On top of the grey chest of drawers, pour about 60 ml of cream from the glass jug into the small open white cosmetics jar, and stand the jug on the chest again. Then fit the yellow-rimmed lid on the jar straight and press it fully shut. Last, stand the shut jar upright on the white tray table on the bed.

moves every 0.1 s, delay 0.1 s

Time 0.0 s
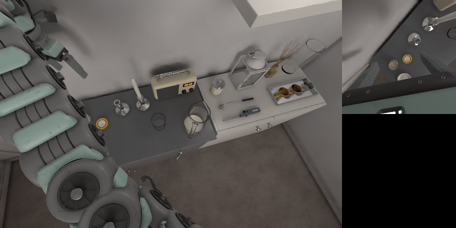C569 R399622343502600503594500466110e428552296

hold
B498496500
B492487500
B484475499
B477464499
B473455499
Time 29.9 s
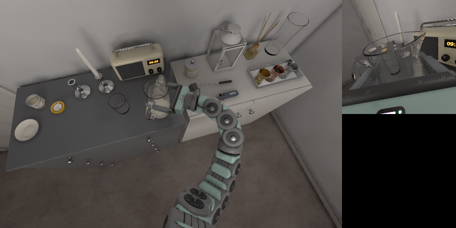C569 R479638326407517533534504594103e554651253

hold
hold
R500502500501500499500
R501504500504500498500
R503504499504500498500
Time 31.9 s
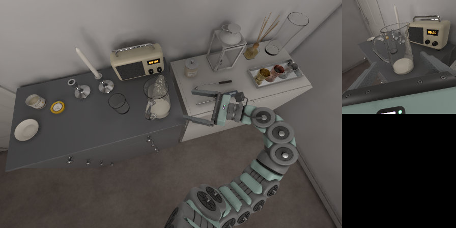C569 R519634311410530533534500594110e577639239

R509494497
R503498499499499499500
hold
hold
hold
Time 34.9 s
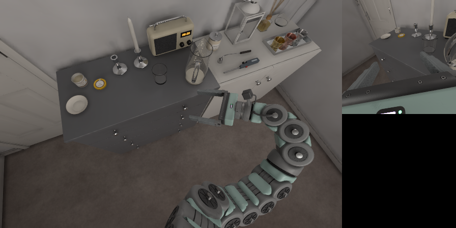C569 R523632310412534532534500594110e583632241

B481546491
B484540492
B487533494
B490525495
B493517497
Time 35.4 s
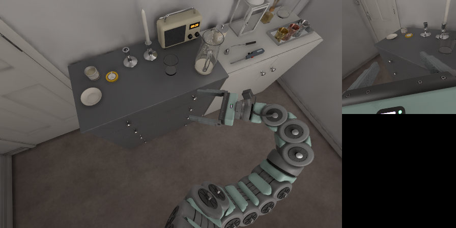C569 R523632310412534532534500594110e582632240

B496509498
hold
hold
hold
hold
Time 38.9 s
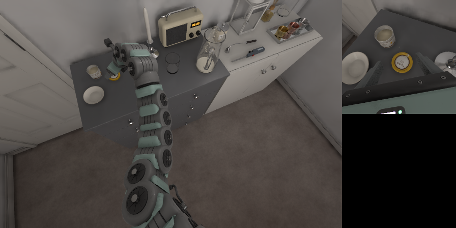C569 R420660375442577528544500590088e484616305

hold
hold
hold
hold
R501501500
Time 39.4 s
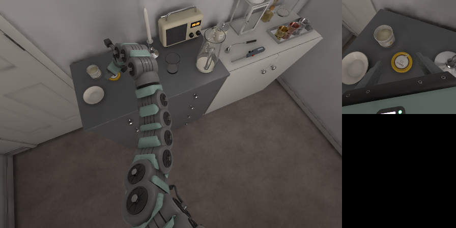C569 R420660375443577528544500590088e484616304

hold
hold
hold
R497504502
R494509504
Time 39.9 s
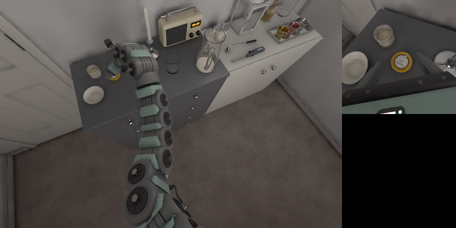C569 R420660375443577529544500590088e484617304

R491514505
R491518505
R492519504
R496518503
R499513502
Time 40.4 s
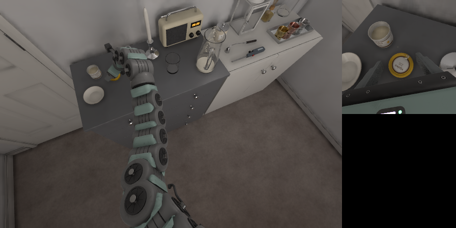C569 R416669377442577528544500590088e479619305

R499507500
R499503500
R500501500500500500470
R500500500
hold
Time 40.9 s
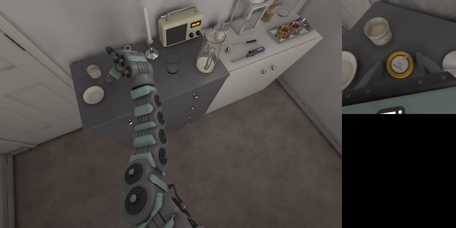C569 R416672378442577528544500590088e478621305

hold
hold
hold
hold
hold
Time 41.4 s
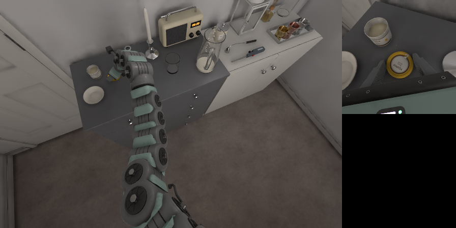C569 R416672378442577528544500590071e478621305

hold
hold
R500494500
R500486500
R498474500
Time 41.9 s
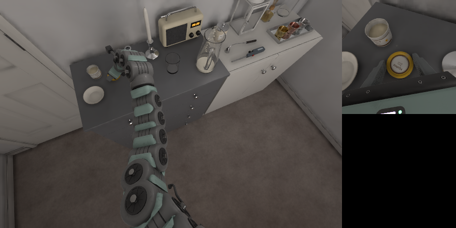C569 R416670378442577528544500590071e478620305

R495466499
R487464497
R479469494
R471481492
R470492492
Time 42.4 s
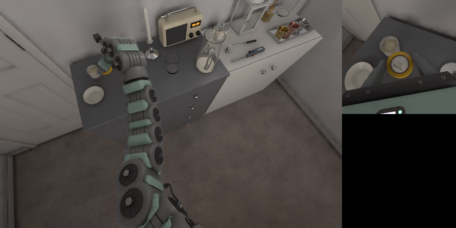C569 R409654376442577528544500590071e474611306

R477498494
R487499496
R494500498
hold
hold
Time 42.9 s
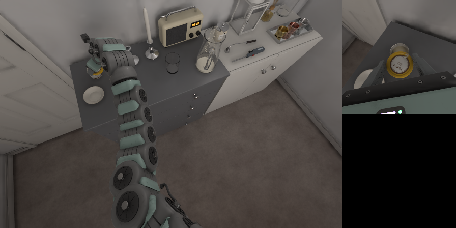C569 R401653374442577528544500590071e466609304

hold
R495500503
R489501506
R481501510
R478504512
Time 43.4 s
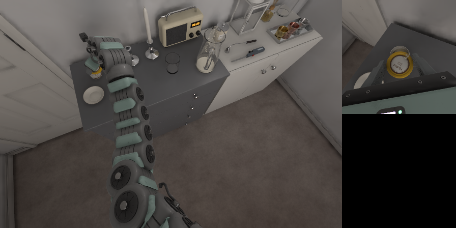C569 R398653375442577528544500590071e464608305

R480508511
R486513507
R494513504
R499510503
R500508500
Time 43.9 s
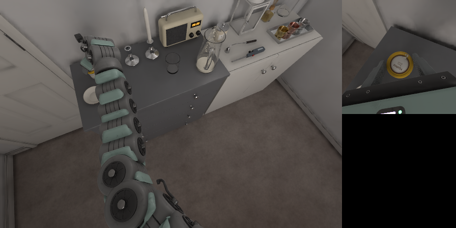C569 R390658380442577528544500590071e454603308

R500506499
R500505500
R500508500
R500509499
R501508499
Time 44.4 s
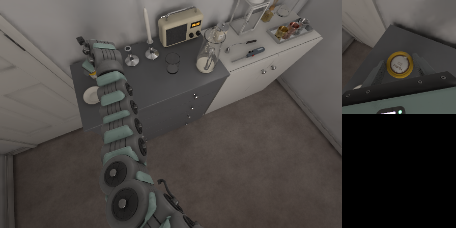C569 R390661380442576529544500590071e455605307

R501509499
R501511499
hold
hold
hold
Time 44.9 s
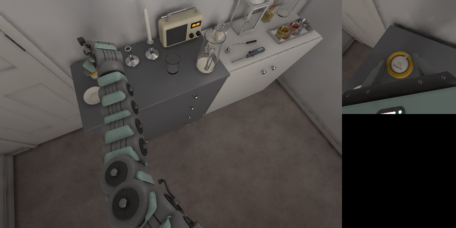C569 R390661380442576529544500590071e455606307

R501507498
R501501498
R501488499
R501474498
R504462494500497500500
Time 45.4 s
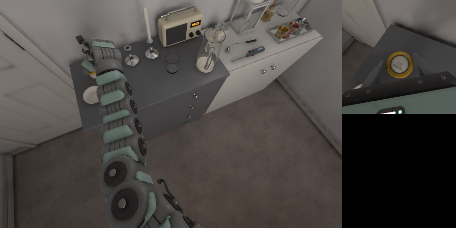C569 R390658379442577528544500590071e455604308

R510463484500494500500
R518472475500491501500
R522484466500489501500
R526493462499488500500
R525495460499487500500
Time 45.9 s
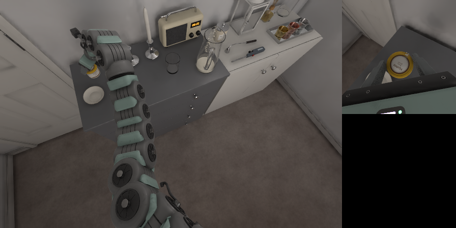C569 R398645367440577521532499595071e465605306

R524495461499486501500
R525497460499486500500
R525495460500486500500
R525496460499486500500
R525496461499487501500
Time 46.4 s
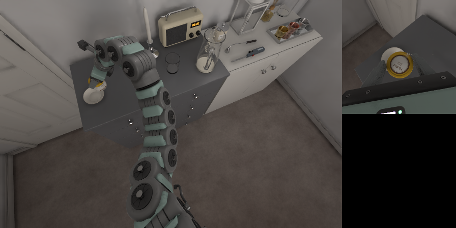C569 R411643346437577507510499600071e486611304

R523495464499488501500e531500496
R518497472499490500500e523495494
R511498482499493500500
R505498491
hold
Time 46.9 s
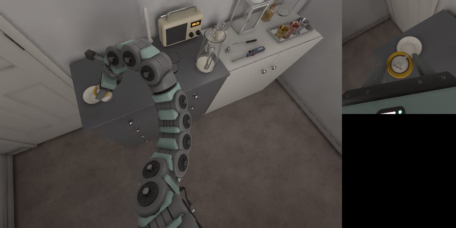C569 R420641332436577496494500600071e500611301

hold
hold
hold
hold
B500499499
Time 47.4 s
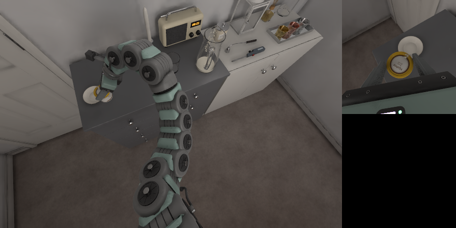C569 R420641331436577495493500600071e501611301

B499497496
B497495492
B495492488
B494490483
B492487479
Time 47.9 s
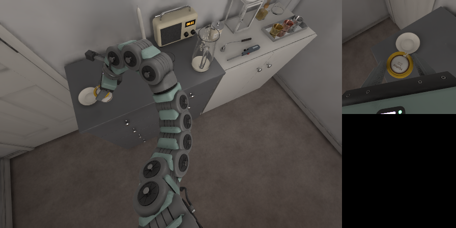C569 R420641331436577495493500600071e499611301

B490485474
B489482470
B487480467
B486477463
B484475459
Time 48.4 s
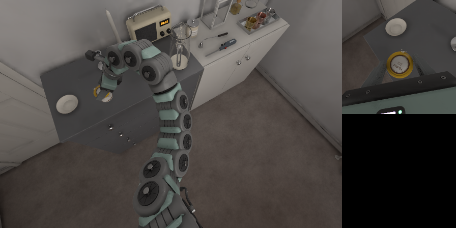C569 R420641331436577495493500600071e498611301

B483473455
B481471451
B480469448
B478467445
B477465441
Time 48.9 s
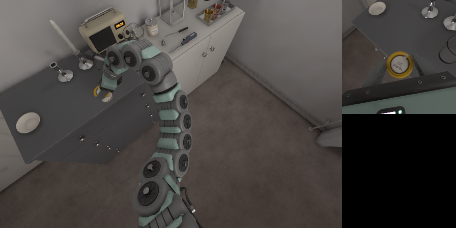C569 R420641331436577495493500600071e496611301

B475463438
B474461435
B473460432
B472459430
B471457428
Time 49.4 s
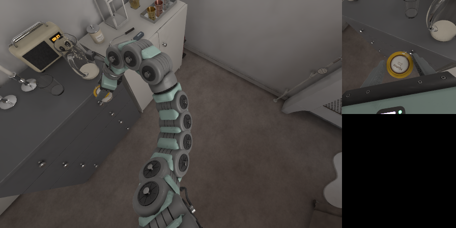C569 R420641331436577495493500600071e495611301

B470456425
B469455423
B468454421
B467453419
B466452418
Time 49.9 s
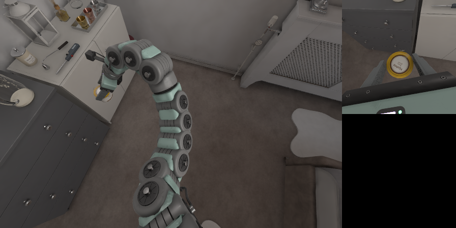C569 R420641331436577495493500600071e494611301

B466451417
B466450416
B465450415
B465450414
B465450414
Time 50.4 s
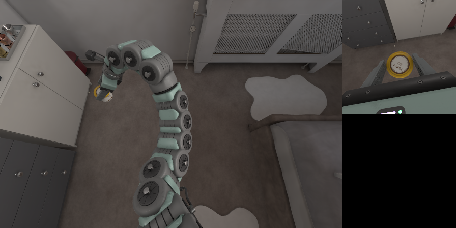C569 R420641331436577495493500600071e493611301

B465450414
B464450413
B464449413
B465450414
B466450415
